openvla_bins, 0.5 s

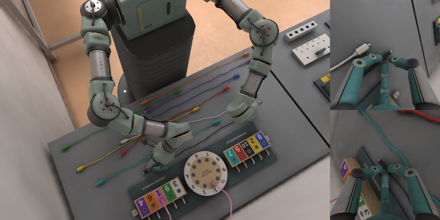R -57 237 1001, -47 65 60, 60 -27 75, 15, tips 0 -16 146, 14 7 146, -14 8 146. L 401 -7 1094, 52 -3 86, 67 -61 -43, 16, tips 0 16 147, 14 -8 147, -14 -8 147. Base. Camera 1868, 0 -35 -94

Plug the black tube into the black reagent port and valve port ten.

127 131 134 128 127 127 27 128 128 128 128 129 129 128 127 128 129 129 135 128 128 129 28 128 128 128 128 128 128 128 128 128 128 128 128
